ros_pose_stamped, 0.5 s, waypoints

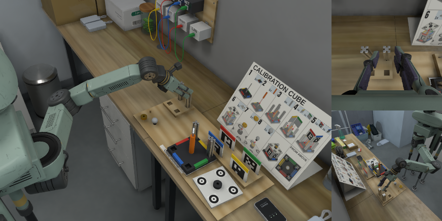R 854 214 129, 70 1 -71, 2 -100 0, 40. Base. Camera 250 -649 985, 37 63 -68, 86 -50 1
pose: {position: {x: 0.8536, y: 0.2141, z: 0.1293}, orientation: {x: -0.925, y: -0.010, z: -0.379, w: 0.003}}
gripper: {position: 0.0395}
base: {forward: 0.0000, left: 0.0000, turn_left: 0.000}

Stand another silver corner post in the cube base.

pose: {position: {x: 0.8766, y: 0.2145, z: 0.1034}, orientation: {x: -0.925, y: -0.014, z: -0.379, w: 0.005}}
gripper: {position: 0.0085}
